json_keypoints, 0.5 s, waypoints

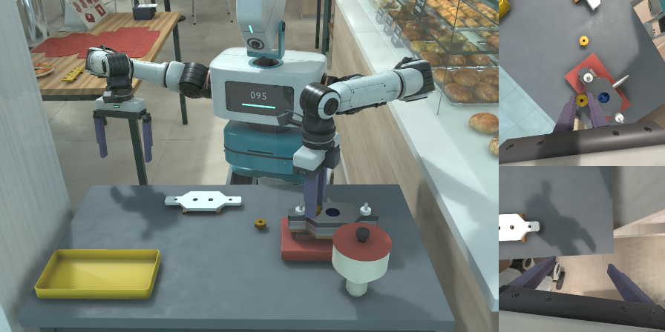R 343 -340 94, 14 1 -99, 8 -100 0, 128. L 512 238 140, -1 0 -100, -97 25 1, 27. Base. Camera 1384 386 788, -81 -27 -52, -31 95 -3
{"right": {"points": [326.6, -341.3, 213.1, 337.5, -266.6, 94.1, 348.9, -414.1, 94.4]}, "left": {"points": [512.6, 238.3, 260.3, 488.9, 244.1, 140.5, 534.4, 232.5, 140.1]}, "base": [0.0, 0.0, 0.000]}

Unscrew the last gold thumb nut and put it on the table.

{"right": {"points": [326.8, -341.6, 212.9, 337.6, -266.7, 94.0, 349.0, -414.2, 94.1]}, "left": {"points": [566.4, 158.9, 195.7, 551.5, 168.3, 75.7, 582.1, 149.4, 75.8]}, "base": [-0.1, -0.1, 0.000]}
